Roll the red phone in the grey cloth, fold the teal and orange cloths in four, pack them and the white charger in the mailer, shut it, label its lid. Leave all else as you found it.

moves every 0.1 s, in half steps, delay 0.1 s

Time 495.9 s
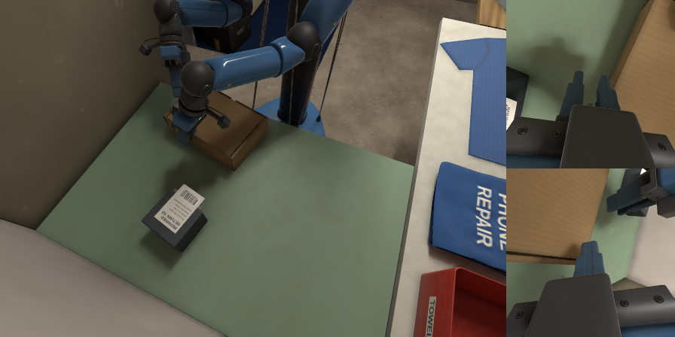C562 R440641386506567426504425433000e483631488 L446651354464593494542522588022e531609403

L512464467475506516500
L520468463473506518500
L524472460473506518500
L526474460473506518500
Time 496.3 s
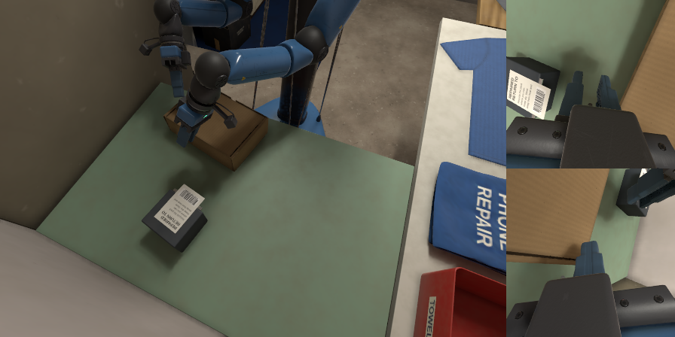C562 R440641386506567426504425433000e483631488 L450643345451584477541545579022e538615406

L526474460473506518500
L524476464473506518500
L520478465473506518500
L516478465473506518500
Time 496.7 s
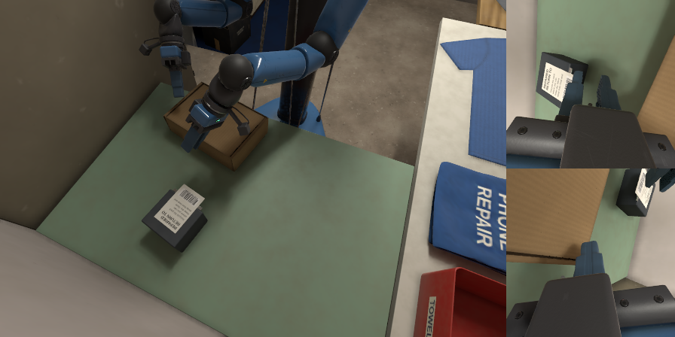C562 R440641386506567426504425433000e483631488 L455637337439571464537565566022e547620409

L516476467473506518500
L516478467473508518500
L516478467473508518500
L516478467473506518500
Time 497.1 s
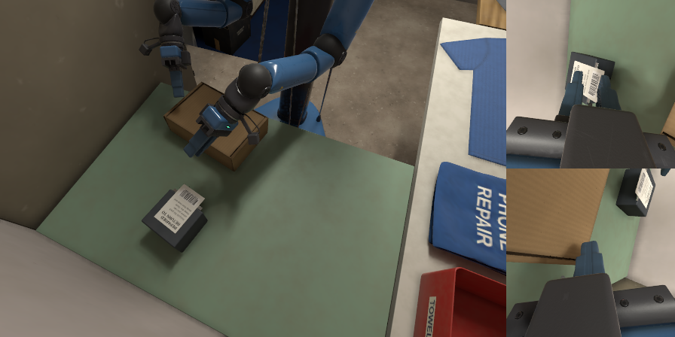C562 R440641386506567426504425433000e483631488 L458632329428553455530582549022e553623411

L516480469473506518500
L514480469473506518500
L514482469473506518500
L516480469473506518500
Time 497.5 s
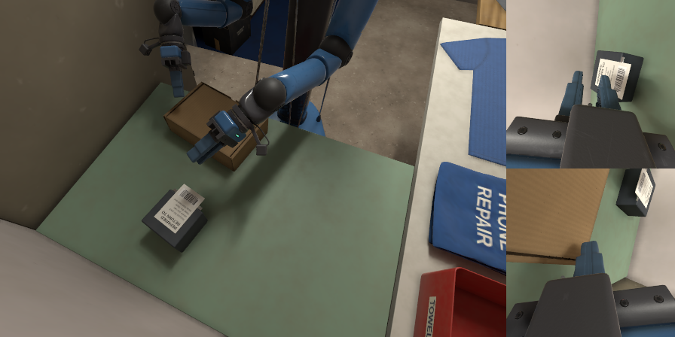C562 R440641386506567426504425433000e483631488 L461628322420534450521593530022e557625413

L516482471473506518500
L514484471473506518500
L514486471473506518500
L511488477479504513500
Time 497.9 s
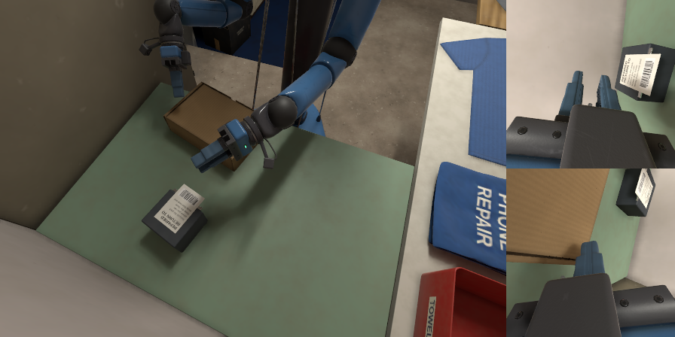C562 R440641386506567426504425433000e483631488 L465625316415512449509599509022e560625411

L507492486487502509500
L504496494492502505500
L502498498
hold
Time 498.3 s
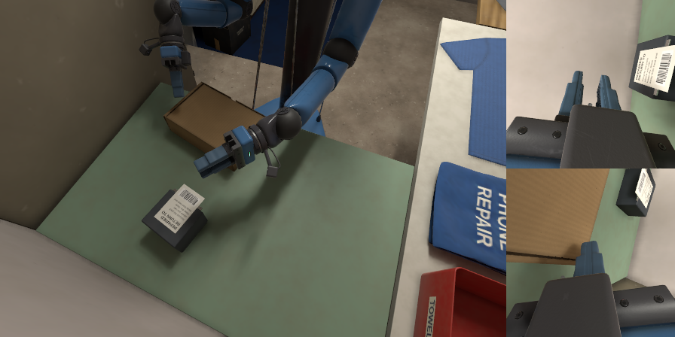C562 R440641386506567426504425433000e483631488 L466624314414505450505600503022e560624410

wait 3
L500504502
Re496512496 L500512502e500512500
R500498500e494522492 L500518500e500522500
Re491526491 L500522500e500526500
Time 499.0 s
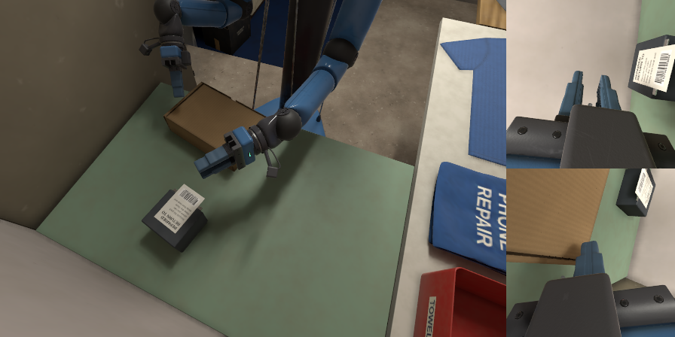C562 R440641386506567426504426433000e482633487 L466626314414506450505600503022e560627410

Re491528489 L500524500e500526500
Re489532487 L500530500e500532500
Re487536485 L500534500e500536500
Re485538483 L500538500e500538500
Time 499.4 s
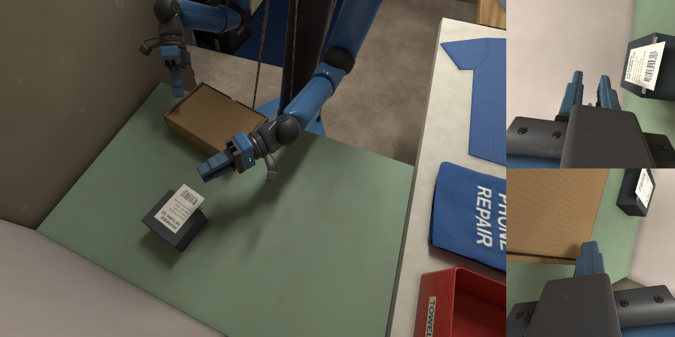C562 R440641386506567426505426433000e481638485 L466631314414505450505600503022e560632410

Re485538481 L500540500e500540500
R500498500e483540479 L500540500e500540500
Re482540477 L500540500e500542500
Re480540475 L500540500e500542500
